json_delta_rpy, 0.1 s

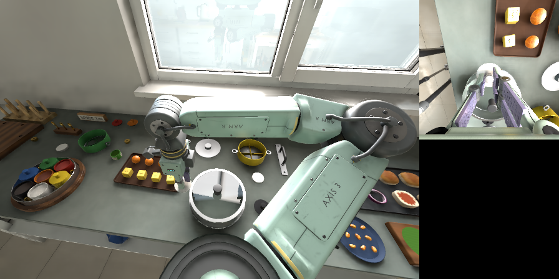R 478 134 118, 1 -1 -100, 100 1 1, 14. Base. Camera 237 12 552, 71 10 -70, 14 -99 0

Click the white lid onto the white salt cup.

{"arm": {"position": {"x": -13.5, "y": 17.8, "z": -1.1}, "grip": 0.00}}
